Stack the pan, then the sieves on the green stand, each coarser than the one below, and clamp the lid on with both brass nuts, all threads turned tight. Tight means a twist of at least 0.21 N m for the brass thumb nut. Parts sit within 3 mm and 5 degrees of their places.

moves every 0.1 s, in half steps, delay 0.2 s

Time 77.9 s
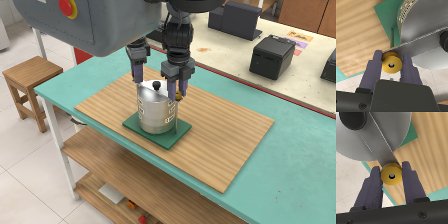C540 R514648450500600500581500558031e572532453 L480648475500600500533500406031e452553538

hold
R500500500500546500500 L498500499500548500500
R500500500500594500500 L498500499500594500500
R500500500500610500500 L500500500500608500500e512480500
R500500500500608500500 L499500502500610500500
R500500500500608500500 L499500502500610500500
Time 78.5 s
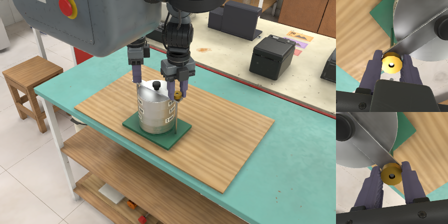C540 R514648450500600500599500517031e574535451 L480648475500600500488500401031e453551538

R500500500500610500500e513520489 L499500502500610500500
R500500500500610500500 L499500502500610500500e512476500
R502500501500610500500 L499500502500610500500
R502500501500610500500e510520487 L499500502500610500500
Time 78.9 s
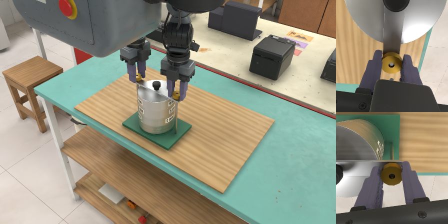C540 R514648450500600500579500439031e577540449 L480648475500600500419500442031e456547537

R502500501502610501500 L501500503500610500500
R502500501502610501500e507516488 L501500503500610500500
R502500501500610500500 L501500503500608500500
R502500501500610500500 L501500503500608500500e516476493
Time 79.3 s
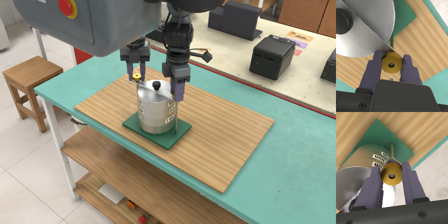C540 R514648450500600500508500400031e579544446 L479648475500600500402500522031e458544537

R502500501501610498500 L501500503500610500500
R500500500501610498500 L502500501500610500500
R500500500500610500500e505514491 L502500501500610500500
R500500500500610500500 L502500501500610500500
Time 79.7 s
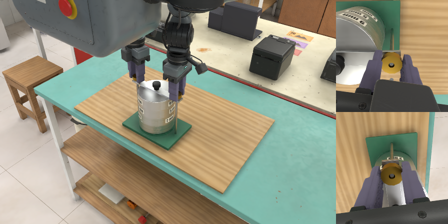C540 R514648450500600500431500427031e581549443 L479648475500600500450500587031e461539535

R500500500500602500510 L502500501500602500510
R500500500501562498508 L502500501500564500508
R500500500501522498500
R500500500500504500500
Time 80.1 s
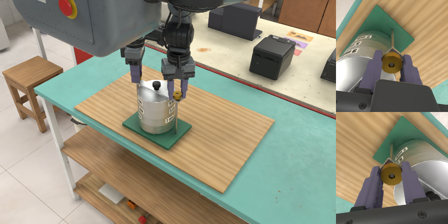C540 R514648450500600500400500495031e581552442 L479648475500600500524500597031e463536534

L503500499500500500500
hold
R500500500500492500500 L500500500500492500500
R500500500500454500500e498488508 L500500500500454500500e495500504
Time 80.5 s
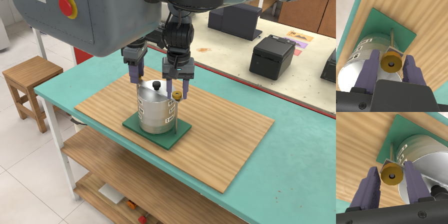C540 R514648450500600500400500499039e581552442 L480648475500600500528500596039e464536534

R500500500500412500500 L500500500500412500500
R500500500500392500500 L500500500500394500500
R500498500500390500500e494480510 L500500500500392500500
R500500500500390500500 L500500500500390500500
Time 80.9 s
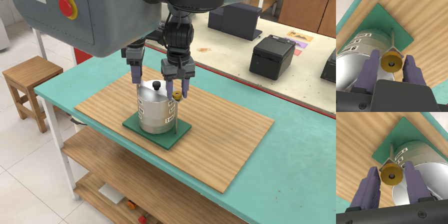C540 R514648450500600500410500456039e581550443 L480648475500600500483500599039e461539535

R502500501500390500500 L500500500500390500500e489516503
R500500500500392500500 L498500499500390500500
R501500498500390500500e489480512 L500500500502390501500
R498500499500390500500 L500500500502390501500
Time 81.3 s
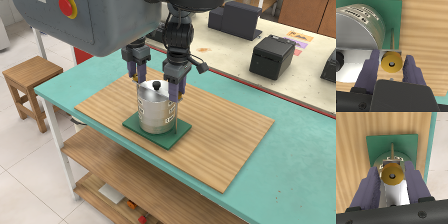C540 R514648450500600500472500404039e579546445 L479648475500600500416500554039e458542537

R500500500500390500500 L500500500500390500500
R501500503500390500500e491476511 L500500500500390500500e489518503
R500500500500390500500 L500500500500390500500
R501498498500390500500 L500500500500392500500e490516501
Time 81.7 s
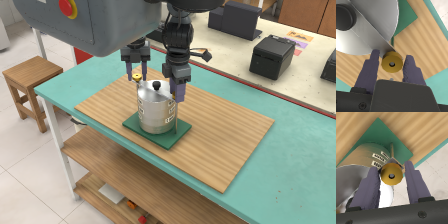C540 R514648450500600500553500415039e577541448 L479648475500600500403500474039e456547537

R500500500500392500500 L500500500500390500500
R502500501500392500500e489476512 L502500501500390500500
R500500500500390500500 L500500500500390500500
R500500500500390500500 L500500500500390500500e494512499
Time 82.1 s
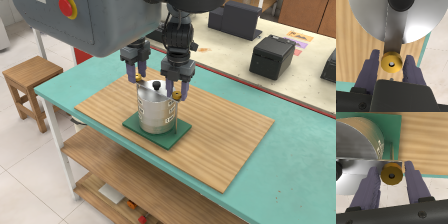C540 R514648450500600500598500481039e575536451 L480648475500600500454500411039e453551538

R500500500500398500500 L498502499500398500500
R500500500500436500500 L500500500500438500500
L500500500500478500500
L500500500
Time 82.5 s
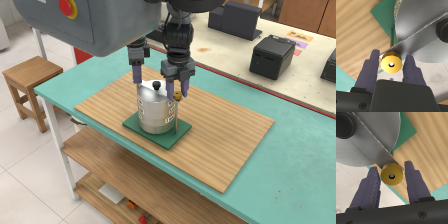C540 R514648450500600500584499555039e573533453 L479648475500600500528500404039e451554538

R500500500500500500461 L500500500500500500461
hold
hold
hold
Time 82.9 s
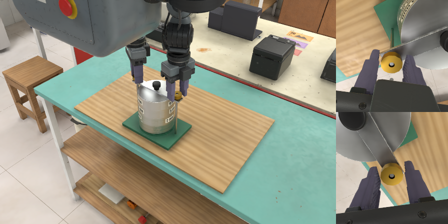C540 R514648450500600500581500558038e573533453 L479648475500600500533500405039e451554538

hold
hold
R500500500500508500500 L500500500500508500500
R500500500500546500500 L500500500500546500500
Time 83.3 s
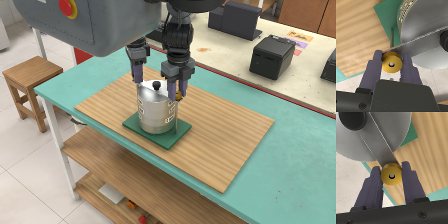C540 R514648450500600500581500558031e573533453 L479648475500600500532500405031e451554538

R500500500500588500500e508514493 L500500500500588500500
R500500500500606500500 L500500500500606500500e512480500
R500500500500608500500 L500500500500610500500
R500500500500610500500 L500500500500610500500
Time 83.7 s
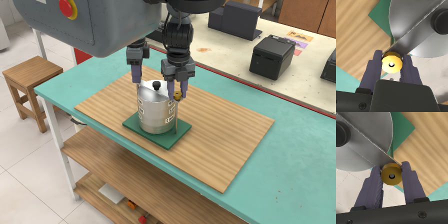C540 R514648450500600500600500507031e574535451 L479648475500600500478500402031e453551538

R500500500500610500500 L500500500500608500500e512480500
R500500500500610500500 L500500500500610500500
R500500500500610500500e510518490 L500500500500610500500
R502500501500610500500 L500500500500610500500
